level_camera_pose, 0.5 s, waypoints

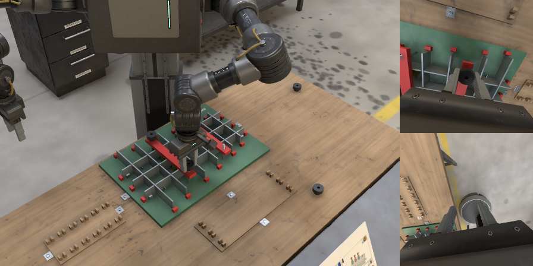R -546 920 1001, 0 100 0, -72 0 69, 50. L -29 1029 972, 0 100 0, -74 0 -67, 32. Base. Camera 1124, 0 68 74, 100 -1 0
R363730500500600500428500569050 L493757493500600500426500433032 B500500500

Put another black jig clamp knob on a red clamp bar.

L493759493500600500426500433044
